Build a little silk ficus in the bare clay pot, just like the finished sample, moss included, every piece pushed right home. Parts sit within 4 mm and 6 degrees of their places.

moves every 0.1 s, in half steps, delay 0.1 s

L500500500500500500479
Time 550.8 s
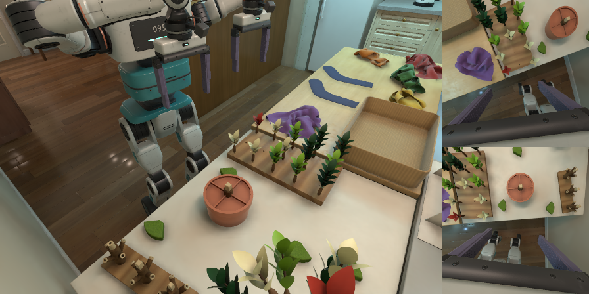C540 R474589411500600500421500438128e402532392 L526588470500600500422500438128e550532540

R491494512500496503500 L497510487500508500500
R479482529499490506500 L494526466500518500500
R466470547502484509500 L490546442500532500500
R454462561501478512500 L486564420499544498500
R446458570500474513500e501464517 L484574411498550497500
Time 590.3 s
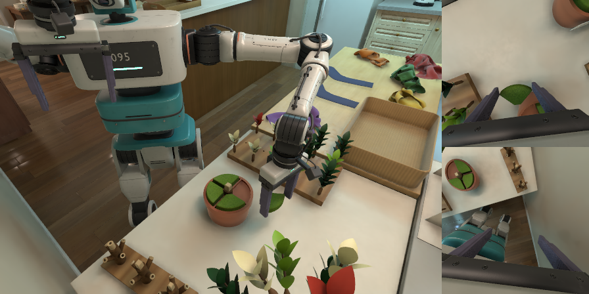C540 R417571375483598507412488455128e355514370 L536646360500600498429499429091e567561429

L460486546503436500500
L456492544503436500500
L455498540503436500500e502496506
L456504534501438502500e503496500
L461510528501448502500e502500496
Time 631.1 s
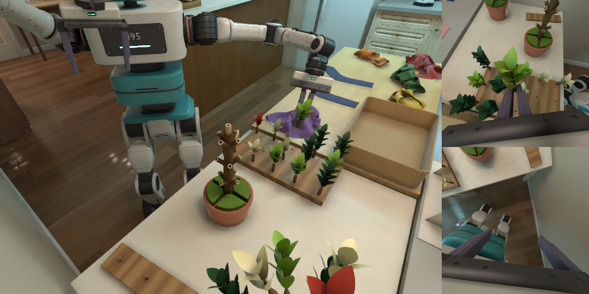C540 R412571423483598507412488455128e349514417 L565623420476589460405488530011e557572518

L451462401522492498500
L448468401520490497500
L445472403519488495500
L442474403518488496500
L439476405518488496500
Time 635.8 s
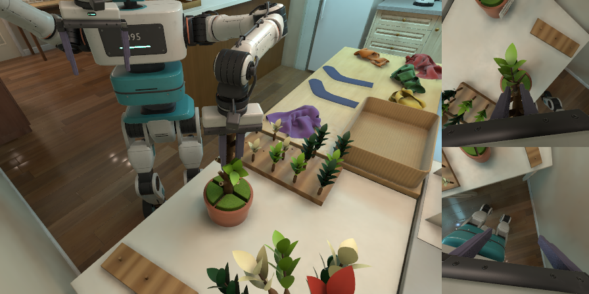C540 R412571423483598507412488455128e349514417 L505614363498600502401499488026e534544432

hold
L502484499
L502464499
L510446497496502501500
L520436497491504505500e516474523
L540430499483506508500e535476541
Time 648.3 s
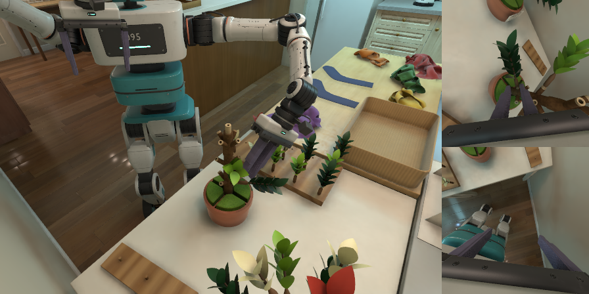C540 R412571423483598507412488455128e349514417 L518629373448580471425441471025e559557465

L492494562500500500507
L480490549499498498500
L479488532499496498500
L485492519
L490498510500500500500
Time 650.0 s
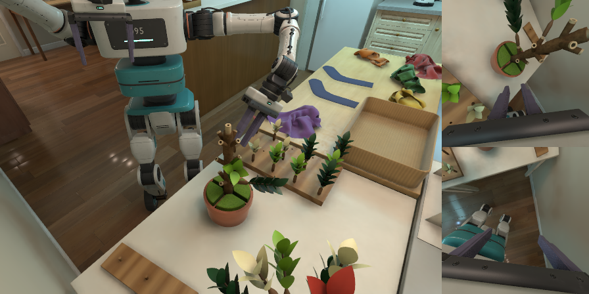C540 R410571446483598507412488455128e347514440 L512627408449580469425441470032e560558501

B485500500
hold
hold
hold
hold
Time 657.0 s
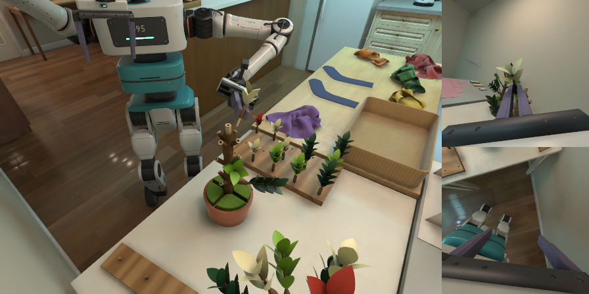C540 R410571449483598507412488455128e347514443 L513588386502486401411455504011e559569505

hold
hold
hold
L502500499
L501500494503502498500
L501500492506502498500
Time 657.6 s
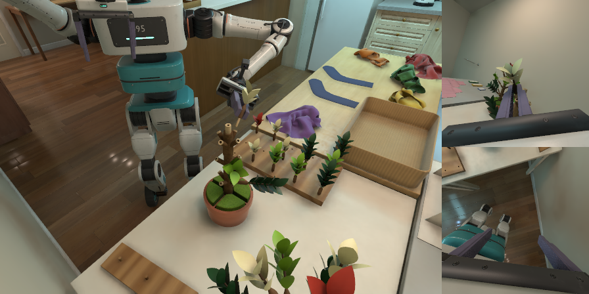C540 R410571449483598507412488455128e347514443 L513587385501488401411455505011e559569505

L501500492506502498500
hold
hold
L499502498
L496506495
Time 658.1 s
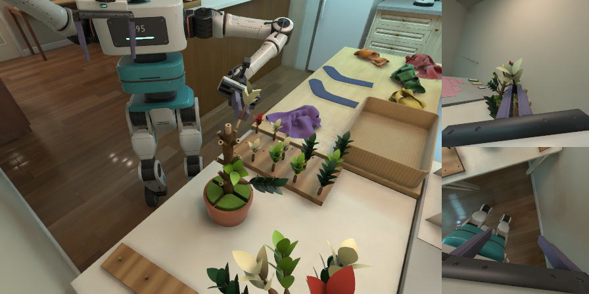C540 R410571449483598507412488455128e347514443 L513587384500490400411455504011e559569505

L495508494
L495510494
L496510495
L495508494
L495508494
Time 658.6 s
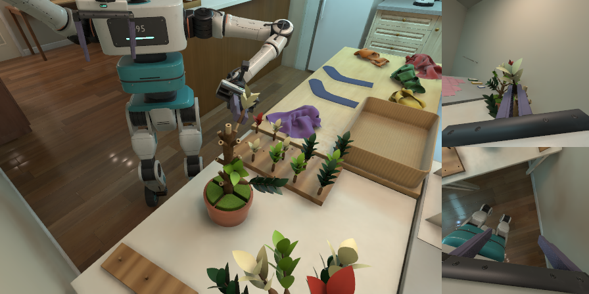C540 R410571449483598507412488455128e347514443 L512590382500490400411455504011e559570502

L495508494
L495508494
L495508494
L496508495
L496508495
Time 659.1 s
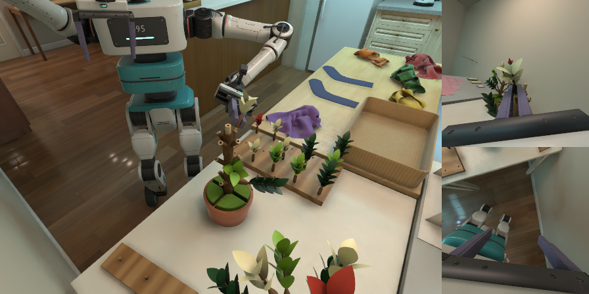C540 R410571449483598507412488455128e347514443 L511592380500490400411455504011e558572499

L496508495
L498506497
L499504498
hold
hold
L500504500502500499514
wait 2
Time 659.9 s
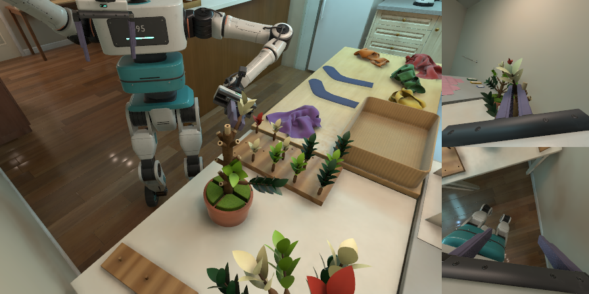C540 R410571449483598507412488455128e347514443 L510592380500490401410456504011e558572498

hold
hold
hold
hold
hold
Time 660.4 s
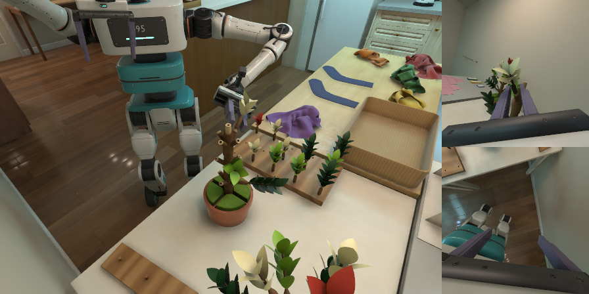C540 R410571449483598507412488455128e347514443 L510593380500490400410456504025e558572498

hold
hold
L499502516
L500508536501500502500
L500534556508498501500
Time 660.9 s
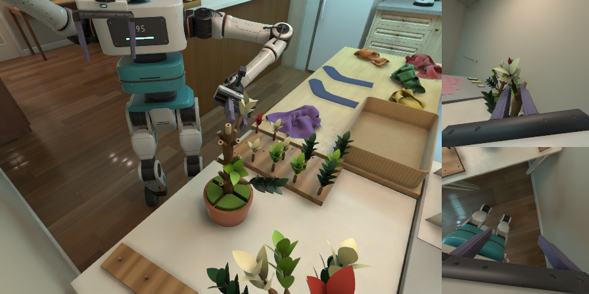C540 R410571449483598507412488455128e347514443 L510594384500491400411455504025e558572501

L499562567514496499500
L495588562523494500500
L492606555531492501507
L492614552536492500500e495510491
L494616551536492500500
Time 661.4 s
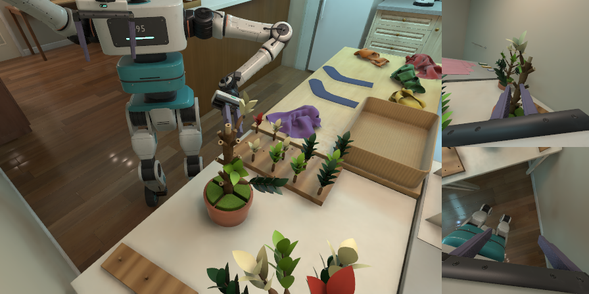C540 R410571449483598507412488455128e347514443 L509618400506515401411456488025e559573505

L498614552534490499500
L499614557536490497500
L499608564536490497500
L501602573538488496500
L508590582542482492500e490520477
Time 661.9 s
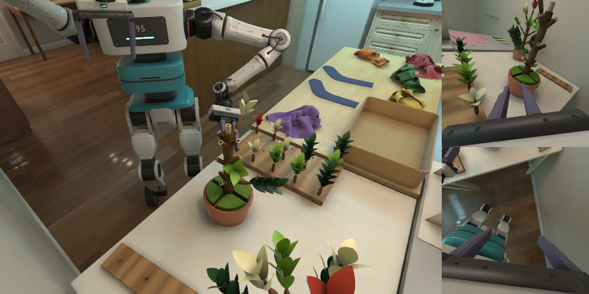C540 R410571449483598507412488455128e347514443 L508648417516546413412466466032e557579502

L525572584546476487500e491512472
L546542563538472481500
L563518535527472476500
L559504515516478478500
L545498503508486484500
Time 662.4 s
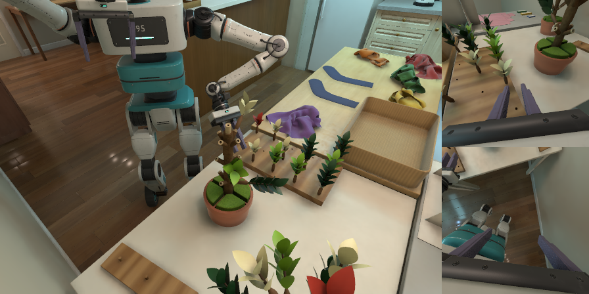C540 R410571449483598507412488455128e347514443 L520659431543563436420494441032e555582496

L530498499504492489500
L516498498501494494500
hold
hold
L500500500
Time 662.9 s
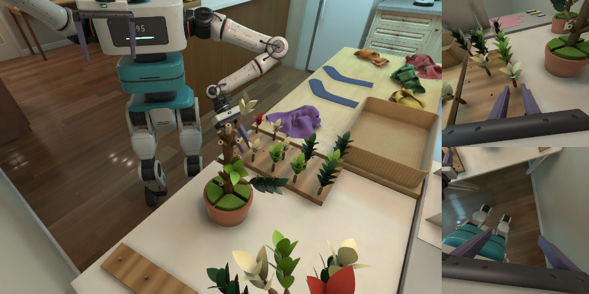C540 R410571449483598507412488455128e347514443 L525658431549562439423499437032e555583495

hold
L502502499
L508510491500500497500
L515516483
L516522478
L518522478500502500500
L515520481
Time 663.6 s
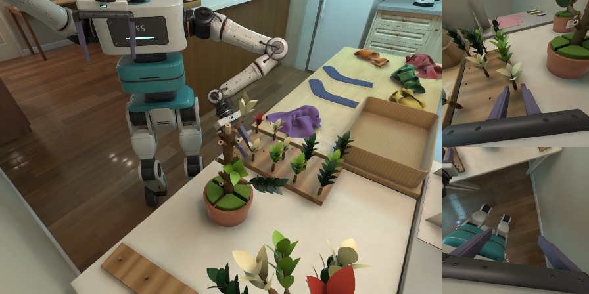C540 R410571449483598507412488455128e347514443 L528663426550561439422500437032e554584494

L513516485
L508510491
L504506495
hold
hold
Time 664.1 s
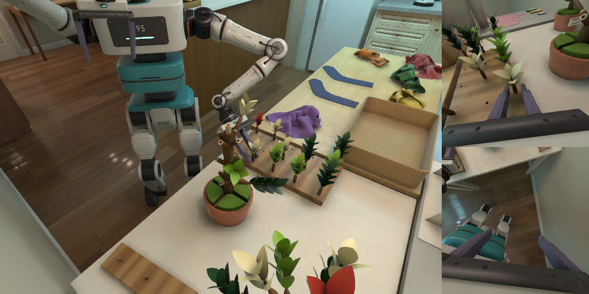C540 R410571449483598507412488455128e347514443 L530665424550561439422500437032e554584494

L500500500500500500468
hold
hold
hold
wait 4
L500492500
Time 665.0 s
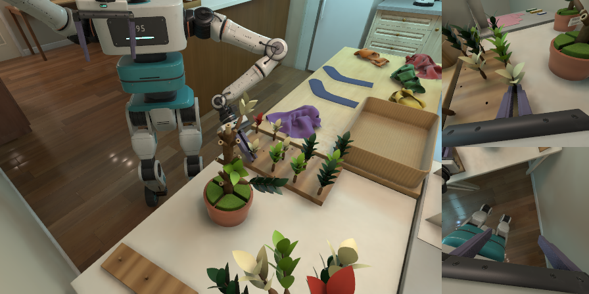C540 R410571449483598507412488455128e347514443 L530665424550561439422500437011e554584494

L500482500
L502470499
L499460496499500498500
L486440475495506494500e500482487
L469422453490512487500
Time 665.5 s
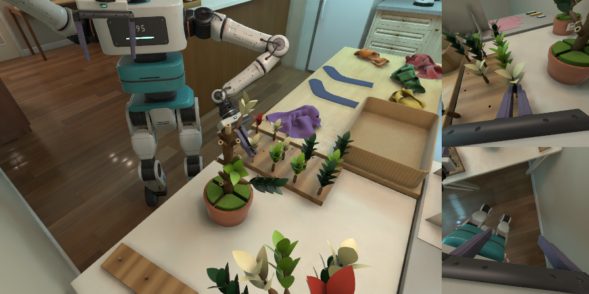C540 R410571449483598507412488455128e347514443 L529656422550559437421501439011e555580494

L455414436485516481500
L448414429483518478500
L440412430482520476500
L438412434482520476500e473500442
L438410440481516479500e472494441
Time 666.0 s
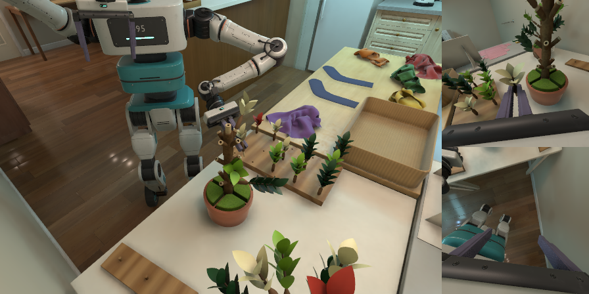C540 R410571449483598507412488455128e347514443 L514632404547539421413509453011e550581481

L437406445481514479500e467494442
L435404452483514478500e466490443
L437402458484512479500e464484444
L438400462484508479500e461482444
L443400466486506478500e457474445
